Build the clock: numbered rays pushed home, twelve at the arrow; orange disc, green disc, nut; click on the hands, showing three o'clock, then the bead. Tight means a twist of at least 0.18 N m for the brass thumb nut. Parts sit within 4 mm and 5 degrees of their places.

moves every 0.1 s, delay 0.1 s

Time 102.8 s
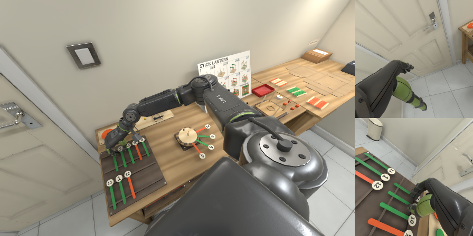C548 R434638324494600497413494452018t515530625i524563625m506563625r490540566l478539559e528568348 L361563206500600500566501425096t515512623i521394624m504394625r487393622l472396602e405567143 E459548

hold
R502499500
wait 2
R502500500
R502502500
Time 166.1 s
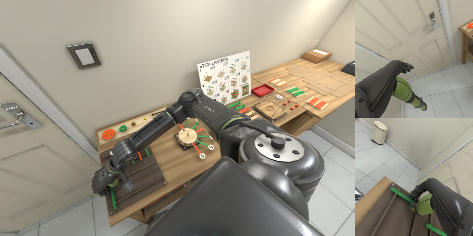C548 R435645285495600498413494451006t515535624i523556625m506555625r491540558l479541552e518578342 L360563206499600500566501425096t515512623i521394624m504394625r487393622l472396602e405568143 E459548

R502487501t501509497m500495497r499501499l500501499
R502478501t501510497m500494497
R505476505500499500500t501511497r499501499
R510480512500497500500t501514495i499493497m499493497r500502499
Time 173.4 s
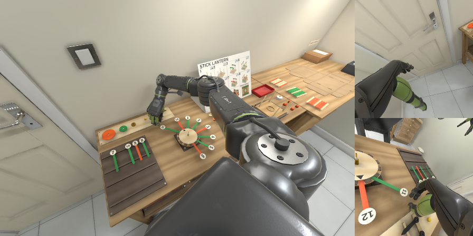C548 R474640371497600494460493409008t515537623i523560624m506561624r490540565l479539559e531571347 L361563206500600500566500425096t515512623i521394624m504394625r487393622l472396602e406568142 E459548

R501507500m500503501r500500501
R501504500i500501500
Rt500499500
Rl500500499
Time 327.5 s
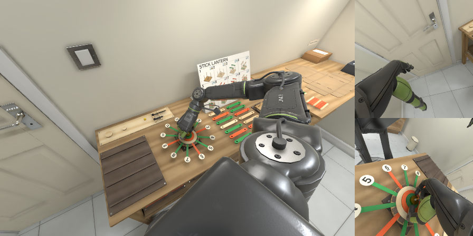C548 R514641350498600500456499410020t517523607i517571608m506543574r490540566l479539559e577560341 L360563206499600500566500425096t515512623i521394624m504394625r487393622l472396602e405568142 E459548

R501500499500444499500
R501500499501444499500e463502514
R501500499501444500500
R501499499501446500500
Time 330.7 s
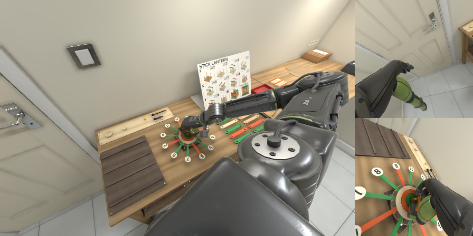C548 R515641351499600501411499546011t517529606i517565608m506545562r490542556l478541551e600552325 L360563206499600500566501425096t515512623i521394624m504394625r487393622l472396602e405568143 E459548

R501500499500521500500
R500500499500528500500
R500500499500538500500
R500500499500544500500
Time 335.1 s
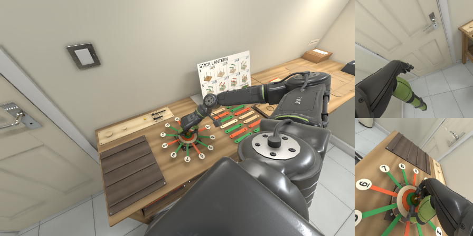C548 R514641351498600500409499459019t517523606i517571608m506543574r490540566l479539560e591556333 L360563206499600500566501425096t515512623i521394624m504394625r487393622l472396602e405567143 E459548

R499499500500465500500
R501500499500479500500
R501499500500491500500
hold
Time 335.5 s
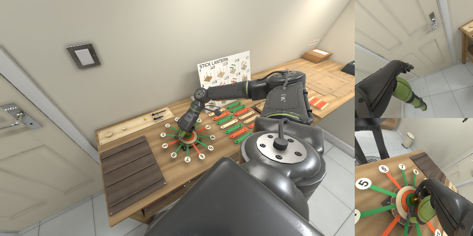C548 R514641351498600500434499425019t517523606i517571608m506543574r490540566l479539560e585558337 L360563206500600500566500425096t515512623i521394624m504394625r487393622l472396602e405568142 E459548

hold
hold
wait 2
Rt501505500i501495500
hold
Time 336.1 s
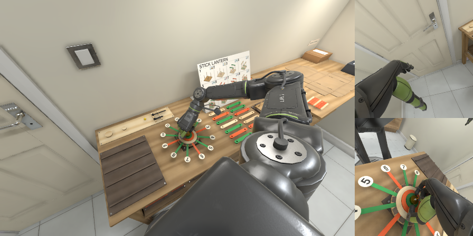C548 R514641351498600500435499424019t517523606i517571608m506543574r490540566l479539560e584558337 L360563206499600500566501425096t515512623i521394624m504394625r487393622l472396602e405568143 E459548

Ri501495500
Rt500502500i500495500
Ri499500500
Rt499499499i500498499
Rt500504497i501493496m500500498r500500498l500501498
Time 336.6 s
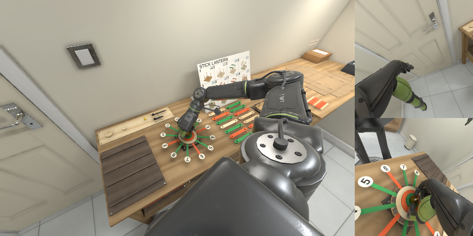C548 R514641351498600500435499424012t517527606i517566608m506543574r490540566l479539560e584558337 L360563206499600500566501425096t515512623i521394624m504394625r487393622l472396602e405568143 E459548

Rt501510496i502488494m500500497r500500497l501500497
Ri502488494m500500497l501500497
R501499500500502500500t501512496i502487495m500500497r500500497l501500497
R501499500500505500500m500500497r500500497
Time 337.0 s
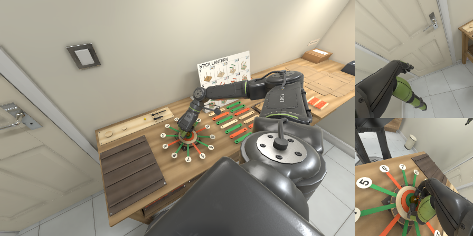C548 R514641351499600500434499425011t517528606i518564607m507543570r491540563l479539556e584558337 L360563206499600500566501425096t515512623i521394624m504394625r487393622l472396602e405568143 E459548

R501500500500512500500t502513495m500500497l500500498
R501500500500519500500i503486493m500500497r499500497l500500498
R501500500500523500500
R501500500500525500500m500500497r500501497l500501498
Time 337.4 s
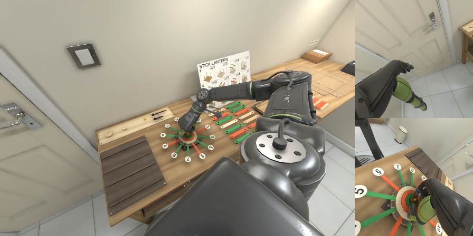C548 R514641351499600500417499444011t517528607i519564608m507543567r490540559l479539554e589557334 L360563206499600500566501425096t515512623i521394624m504394625r487393622l472396602e405568143 E459548

R502501500500525501500
R502501500500525501500
R502501500500525500500m500501498r499501498l500501499
R502501500500525500500
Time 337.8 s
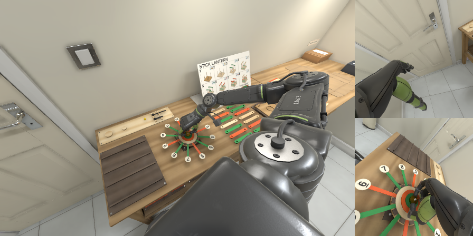C548 R514641351499600501402499478010t516529607i519564608m507544564r490541557l479540552e595554329 L360563206499600500566501425096t515512623i521394624m504394625r487393622l472396602e405568143 E459548

R502501500500525500500
R502501500500525500500m500501499r500502499l500501499
R502501500500523500500
R502501500499522500500
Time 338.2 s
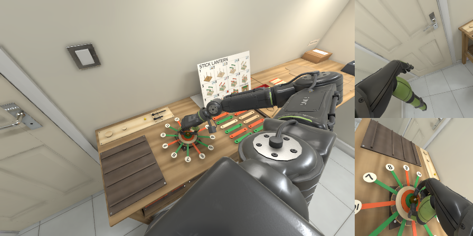C548 R515641351499600502401499515011t515529607i519564608m507545563r490543556l478542551e599553326 L360563206499600500566501425096t515512623i521394624m504394625r487393622l472396602e405568143 E459548

R502501500499521500500
R502501500500520500500
R502500500500518500500
R502500500500512500500t507512494
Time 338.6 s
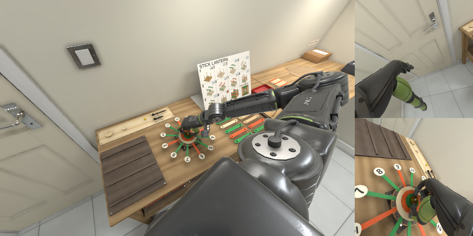C548 R515641351499600501410498544011t514529607i519564608m507545563r490543556l478542551e600552325 L360563206499600500566501425096t515512623i521394624m504394625r487393622l472396602e405568143 E459548

R502500501500507500500
hold
hold
hold
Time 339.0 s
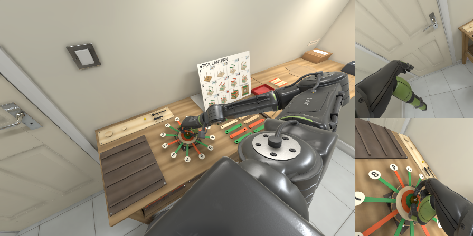C548 R515641351498600501412498548011t514529607i519564608m507545563r490543556l478542551e600552325 L360563206499600500566501425096t515512623i521394624m504394625r487393622l472396602e405568143 E459548

R502500500500502499500
R502501500500505499500
R502501500500511499500
R502501500500517500500
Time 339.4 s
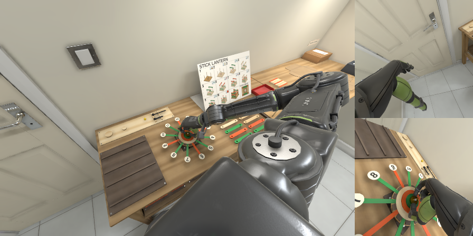C548 R515641351499600501416499554011t514529607i519564608m507545563r490543556l478542551e599552325 L360563206499600500566501425096t515512623i521394624m504394625r487393622l472396602e405568143 E459548

R502501500500520500500t508512494
R502501500500519500500
R502501500500514499500
R503501500500508499500
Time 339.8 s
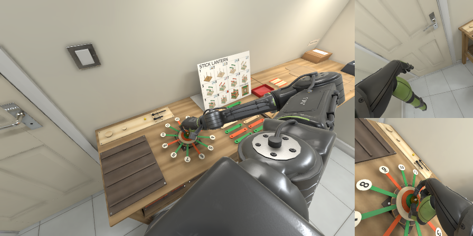C548 R515641351499600502431498573011t515529607i520565609m507545563r490543556l478542551e598553327 L360563206499600500566501425096t515512623i521394624m504394625r487393622l472396602e405568143 E459548

hold
R503501501
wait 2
R503501501500503500500
R503501501500506500500
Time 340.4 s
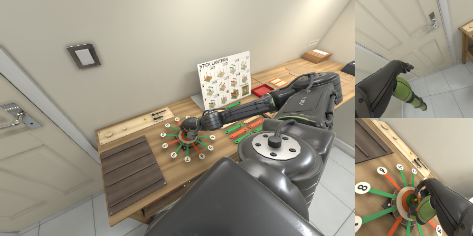C548 R515641351499600502434498575011t517529606i520565609m507545563r490543556l478542551e598554327 L360563206499600500566501425096t515512623i521394624m504394625r487393622l472396602e405568143 E459548

R503501501500512499500
R503501501500517499500
R504501501500520499500
R505501501500519499500
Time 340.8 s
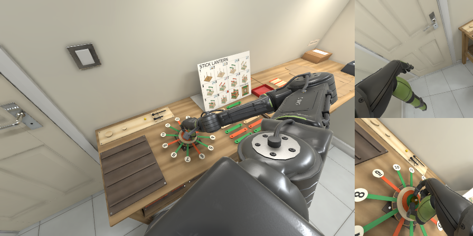C548 R514641351499600502448498585011t519529606i520564608m507545563r490543556l478542551e595556329 L360563206500600500566501425096t515512623i521394624m504394625r487393622l472396602e406568143 E459548

R505502501500514499500
R506502501500509499500
hold
hold
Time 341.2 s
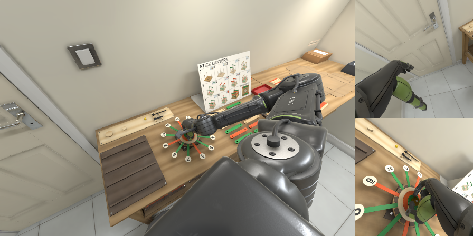C548 R514641351499600502463498593009t521531606i520563608m507545562r490543556l478542551e593557331 L360563206500600500566500425096t515512623i521394624m504394625r487393622l472396602e406568143 E459548

hold
Rt500505498i500494497
R507502501500500499500t500499500i500499500
Rt500497501i500502500
R506501501t500495500i500504500
R504498501500500500500t498492501i499508500m500499503r500499502l500499501
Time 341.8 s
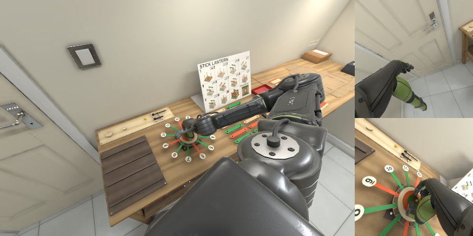C548 R515641351500600502463498593011t522529606i520565608m507545562r490543556l478542551e593557331 L360563206500600500566501425096t515512623i521394624m504394625r487393622l472396602e406568143 E459548

R502494500t497493500i498508499m500499506r500496504l501497503
R500485500t496496500i497505499r500499505l500499504
R499476500t497499500i498501499m500500506r500499503l500499503
R499473500i499499500m500500506r500501505l501500506
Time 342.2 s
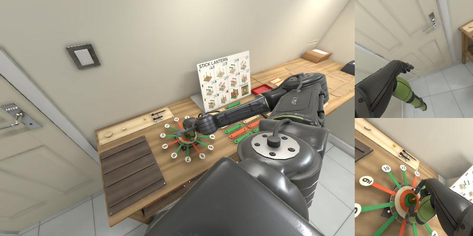C548 R515637351499600502462498593022t518522606i517573607m507544568r490541560l478540554e595555329 L360563206499600500566501425096t515512623i521394624m504394625r487393622l472396602e405568143 E459548

R500474501
R500482501m500500503
R500491500r500500502
R500496500
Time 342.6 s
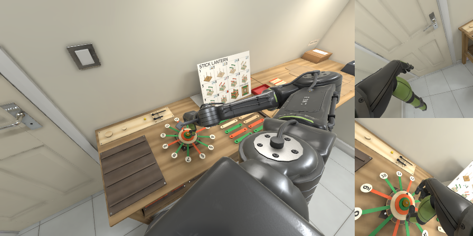C548 R515627351500600502462498593021t517522606i517572608m507544574r490541564l479540559e598553327 L360563206499600500566501425096t515512623i521394624m504394625r487393622l472396602e405568143 E459548

Rr500499501
Rr500499501
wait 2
Rt500498504i499503506
Rt501490513i498514514
Rt501477517i498526516
